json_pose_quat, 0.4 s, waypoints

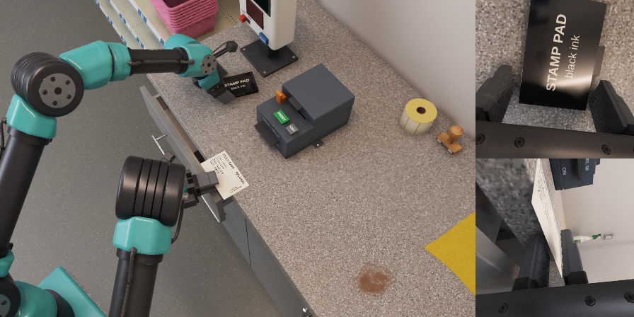R 566 61 2, 86 -51 -1, 1 -1 100, 17. L 807 245 21, 41 -28 -87, -56 -83 1, 88. Camera 254 -388 1001, 35 38 -86, 67 -74 -6
{"right": {"position": [0.566, 0.061, 0.002], "rotation": [0.611, 0.619, 0.351, 0.347], "gripper": 0.017}, "left": {"position": [0.807, 0.245, 0.021], "rotation": [0.079, 0.924, -0.282, 0.244], "gripper": 0.088}}

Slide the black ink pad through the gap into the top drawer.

{"right": {"rotation": [0.612, 0.617, 0.351, 0.347], "gripper": 0.000}, "left": {"position": [0.807, 0.245, 0.022], "rotation": [0.078, 0.925, -0.278, 0.245], "gripper": 0.055}}
